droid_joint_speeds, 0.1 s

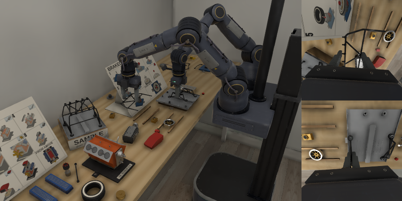R joints -44 60 13 84 -29 57 67, 357 179 90, 1 -1 -100, 10 -100 1, 3. L joints 26 32 8 78 -26 66 -92, 502 420 147, -1 0 -100, -99 -12 1, 61. Torso joints 504. Base. Camera -174 1265 751, 47 -72 -50, -84 -53 -3

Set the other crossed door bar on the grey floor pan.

[0.01, 0.07, -0.03, -0.01, -0.02, -0.06, 0.00, 1.00, 0.00, 0.00, 0.00, 0.00, 0.00, 0.00, 0.00, 0.54, 0.000, 0.000, 0.000, 0.00]
